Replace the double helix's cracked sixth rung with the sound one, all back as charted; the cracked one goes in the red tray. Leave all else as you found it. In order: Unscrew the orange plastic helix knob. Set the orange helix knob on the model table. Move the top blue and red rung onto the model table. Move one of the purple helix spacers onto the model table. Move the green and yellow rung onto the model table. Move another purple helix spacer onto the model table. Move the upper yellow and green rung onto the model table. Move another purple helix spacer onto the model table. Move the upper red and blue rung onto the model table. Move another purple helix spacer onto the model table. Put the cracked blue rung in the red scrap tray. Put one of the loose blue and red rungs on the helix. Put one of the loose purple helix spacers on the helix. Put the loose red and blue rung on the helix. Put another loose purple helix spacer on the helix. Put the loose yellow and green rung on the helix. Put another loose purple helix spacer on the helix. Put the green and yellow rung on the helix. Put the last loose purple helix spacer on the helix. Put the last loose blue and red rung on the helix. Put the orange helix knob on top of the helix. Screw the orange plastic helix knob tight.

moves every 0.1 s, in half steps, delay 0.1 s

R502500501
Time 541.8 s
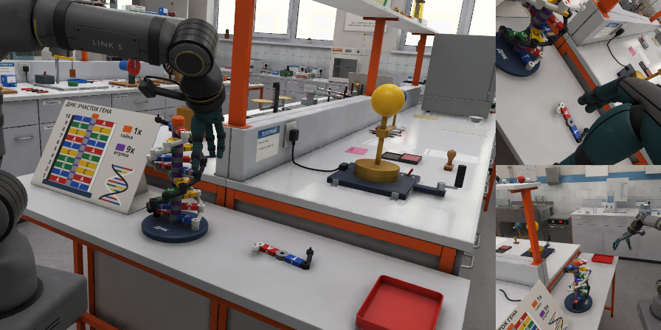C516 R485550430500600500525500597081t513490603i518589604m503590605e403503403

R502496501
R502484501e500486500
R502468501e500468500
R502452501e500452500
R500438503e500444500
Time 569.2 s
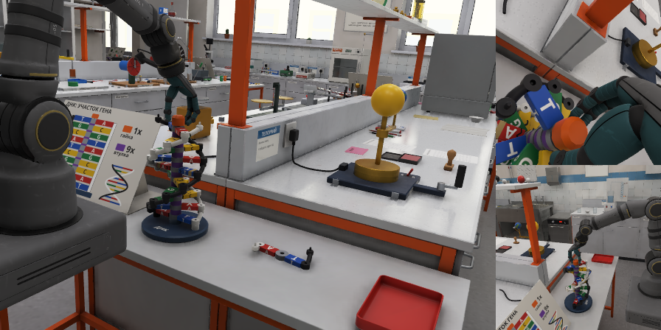C516 R459547510483598489581520555039t513513605i517565605m504565605e419474428

R508498497498656495500
R506498496498658495500
R504498495497658497500
R500498496497658497500
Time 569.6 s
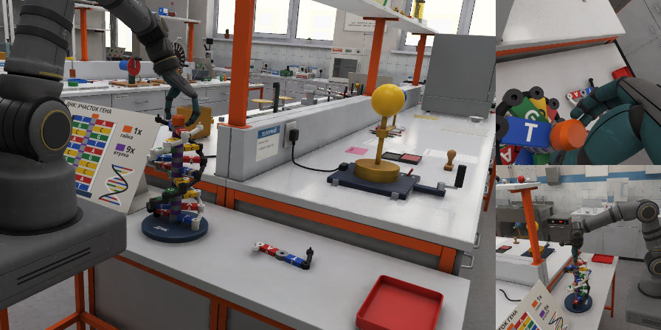C516 R460547511482598505595519476039t513513605i517565605m504565605e421476438

R500500496498652499500t500504500i500497500m500496500
R500500496498636499500t500505500i500495500m500495500
R499500497498610499500t500505500m500495500
R499500497498572499500t500505500i500496500m500495500
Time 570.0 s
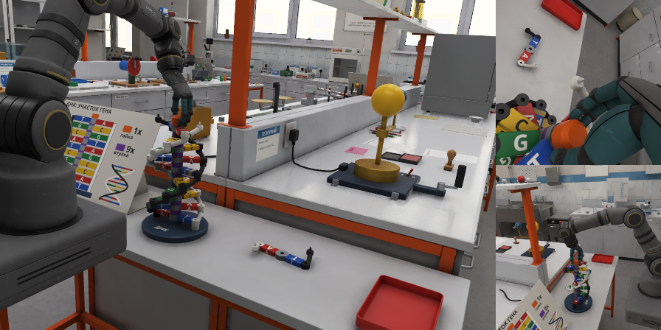C516 R460547510491598516549518415032t513517605i517562605m504561605e424482450

Rt500504500i500496500m500495500
Rt500502500i500496500m500499500
Rt500500499i500496500
Rt500506499i500498500m500497499
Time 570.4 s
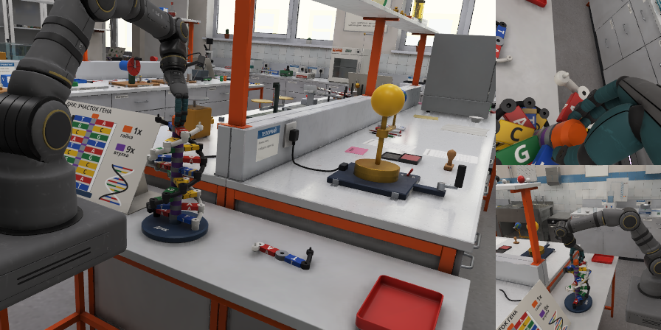C516 R460547510495598517528518406028t513518605i518559605m504559606e425484454

Rt501512497i500495498m500495498
Rt501513497i500494498
Rm500495498
Rm500495499
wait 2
R503498499500468500500
R504498502500432500500
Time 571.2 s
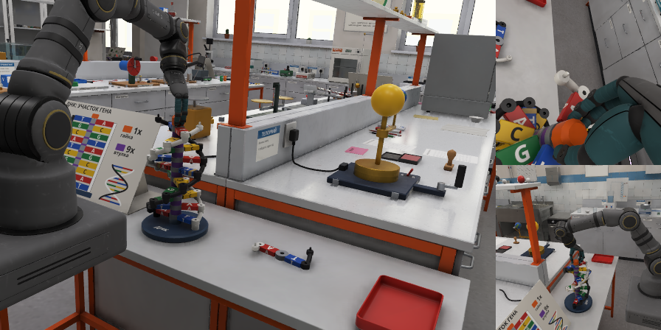C516 R460547510495598517529517406026t513520604i518558605m503558605e425484454

R504498502502394501500
R504498502500368500500
R503498503500354500500
R503498503500346500500
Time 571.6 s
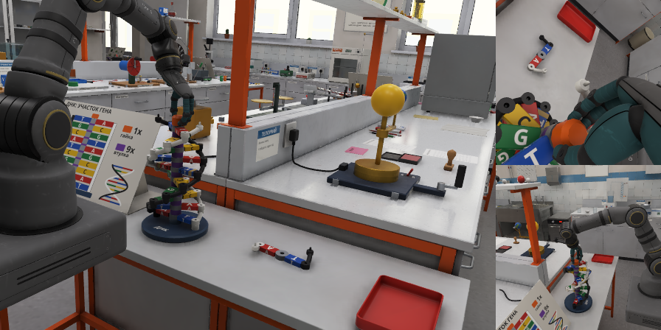C516 R460547510486598512574518435026t513520604i518558605m503558605e423481448

R503498503500344500500t500513497i500492498
R501498503500344500500t501515496m500495498
R499498502500344500500t501517496i499491498m500494498
R499498502500344500500i499491498
